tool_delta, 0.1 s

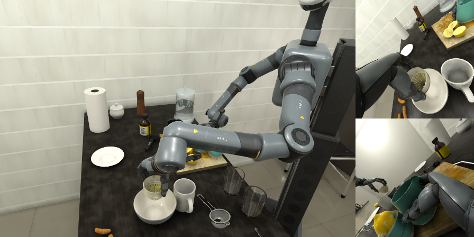R 153 634 961, -11 14 -98, -99 1 11, 93, tips 17 -8 123, 29 102 125, 6 101 125, -18 104 122. L -44 552 556, -1 100 0, 55 1 -83, 73, tips 17 -2 124, 28 -90 125, 6 -93 124, -16 -87 121. Camera 702, 2 48 88, 100 -5 0

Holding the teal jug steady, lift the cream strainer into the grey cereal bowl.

R500500500500500500485t501512503i499492502m500497500r500500500 L500501515500500500485t501485501i499508501m500506499r500500500
